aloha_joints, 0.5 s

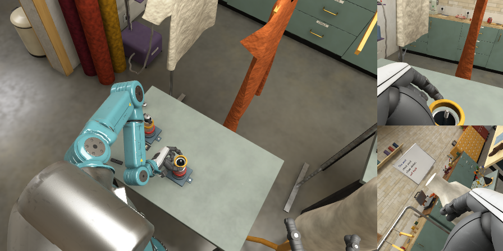R joints 97 44 -39 127 -123 81 -32, 427 -103 744, 46 89 0, 88 -46 -15, 96, tips 15 -12 123, 21 106 124, 4 106 125. L joints 58 58 -127 135 -18 -106 -165, 319 305 150, 72 -19 -66, -26 -97 0, 29, tips 16 -17 124, 15 -79 125, 6 -44 63. Torso joints 470. Base. Camera 149 -106 1247, 20 45 -87, 96 -27 8
[1.017, 1.020, -2.223, 2.358, -0.320, -1.845, -2.871, 0.31, 0.016, -0.017, 0.124, 0.015, -0.079, 0.125, 0.006, -0.044, 0.063, 1.691, 0.771, -0.689, 2.224, -2.154, 1.407, -0.556, 1.00, 0.015, -0.012, 0.123, 0.021, 0.106, 0.124, 0.004, 0.106, 0.125, 0.470, 0.000, 0.000, 0.000]

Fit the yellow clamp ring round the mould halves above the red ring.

[1.000, 1.001, -2.221, 2.319, -0.318, -1.835, -2.860, 0.15, 0.017, -0.037, 0.120, 0.017, -0.058, 0.121, 0.006, -0.044, 0.063, 1.691, 0.771, -0.689, 2.224, -2.154, 1.407, -0.556, 1.00, 0.015, -0.012, 0.123, 0.021, 0.106, 0.124, 0.004, 0.106, 0.125, 0.470, 0.000, 0.000, 0.000]
